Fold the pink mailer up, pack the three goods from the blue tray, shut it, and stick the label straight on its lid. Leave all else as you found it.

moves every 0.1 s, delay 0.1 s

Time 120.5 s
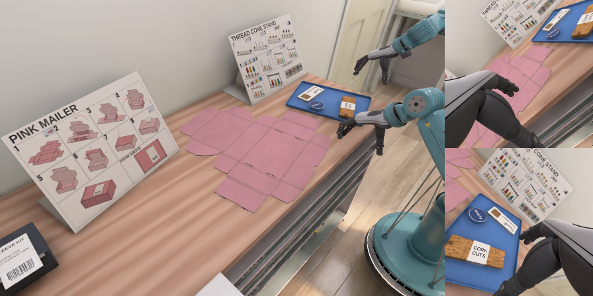C541 R643640515500600500430500571096t515488623i521606624m504606625e716597546 L603645421500600500570500428096t515512623i521394624m504394625e648634349

hold
R500497500e501491500 L500497500
R500489500e502474499 L500489500e500490499
R501480500e504460498 L501481499e499482499
R501475499e504457496 L501476499e498478498
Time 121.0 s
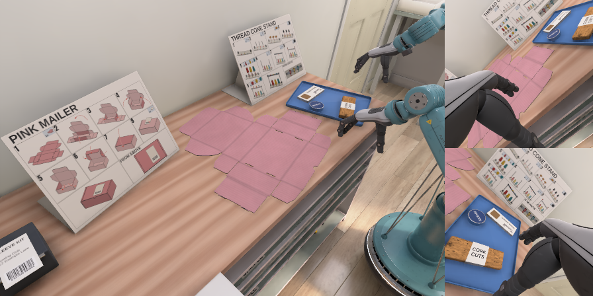C541 R643635515500600500430500571096t515488623i521606624m504606625e717587546 L603641421500600500570500428096t515512623i521394624m504394625e648630349

R500475500e504460495 L500476500e497477499
R500480500e504465495 L499479501e499478499
R500487501e503472496 L499486501e501482498
Re502484498
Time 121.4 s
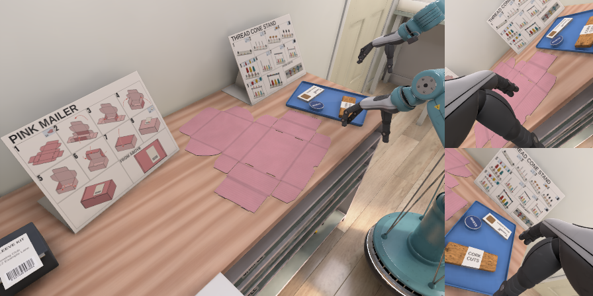C541 R644626515500600500430500571096t515488623i521606624m504606625e718575544 L603632421500600500570500428096t515512623i521394624m504394625e647623349

R499500500 L500500500
hold
hold
hold
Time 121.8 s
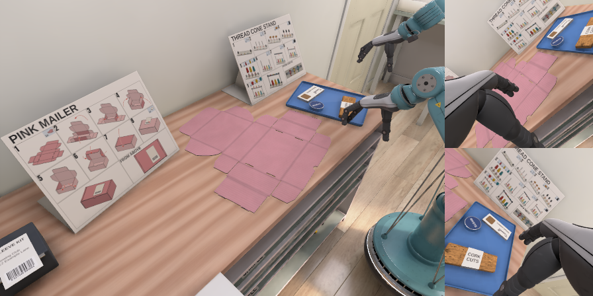C541 R643626516500600500430500571096t515488623i521606624m504606625e718571543 L603632422500600500570500428096t515512623i521394624m504394625e647620349

hold
B501505500
B503512501
B506521502
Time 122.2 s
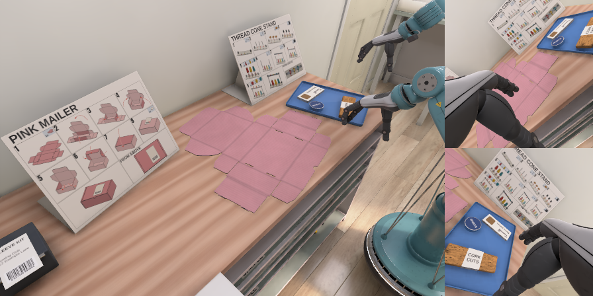C541 R642626514500600500430500571096t515488623i521606624m504606625e716571542 L601631420500600500570500429096t515512623i521394624m504394625e645620347

B508529502
B510536502
B512542503
B514548504
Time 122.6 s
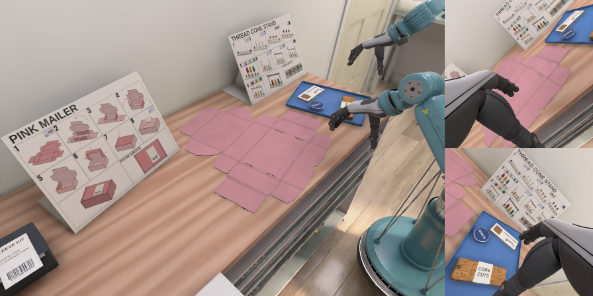C541 R627626506500600500429500571096t515488623i521606624m504606625e702571534 L587632412500600500570500429096t515512623i521394624m504394625e632620339

B515554504
B516558504
B517562504
R500500500 B518564504
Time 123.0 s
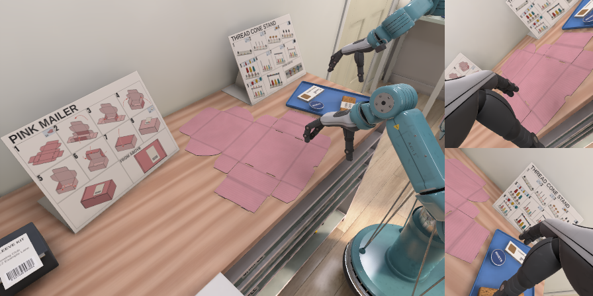C541 R603626492500600500429500570096t515488623i521606624m504606625e677571521 L564632397500600500571500430096t515512623i521394624m504394625e610620325

B518566505
B518566505
B518566505
B518565505
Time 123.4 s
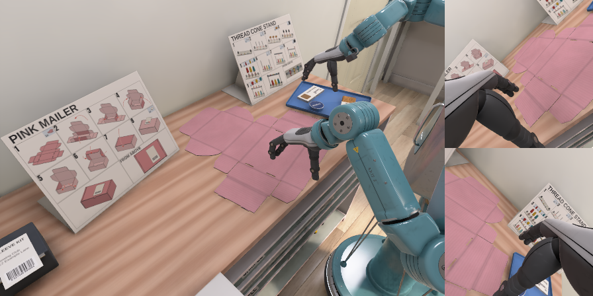C541 R575626475500600500428500569096t515488623i521606624m504606625e649571506 L538632379500600500572500431096t515512623i521394624m504394625e585620308

B518563504
B517559504
B515555504
B514550504
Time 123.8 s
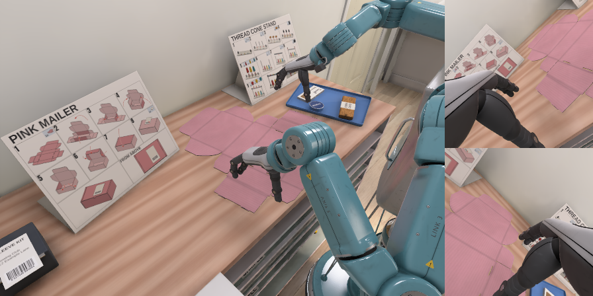C541 R550626459500600500427500568096t515488623i521606624m504606625e624571491 L514632364500600500573500432096t515512623i521394624m504394625e562620293

B512544503
B510537502
B508530502
B507523502
